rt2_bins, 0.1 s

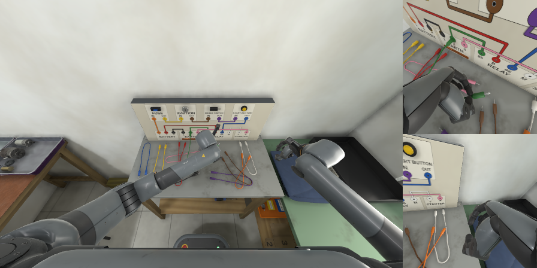R 473 -352 165, 13 35 -93, 81 -57 -10, 10, tips 17 28 108, 26 65 109, 6 44 75, -13 40 66. L 564 -71 64, 7 -61 -79, -54 -68 49, 0, tips 17 -37 107, 24 -53 109, 6 -45 64, -14 -43 57. Base. Head 0 49. Camera 128 0 698, 66 0 -75, 0 -100 0

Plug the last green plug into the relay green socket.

0 128 128 128 128 128 128 228 128 128 128 128 128 128 128 128 128 128 128 128 129 129 130 113 139 144 255 128 128 128 128 128 128 128 128 128 128 128 128 128 128 128 128 128
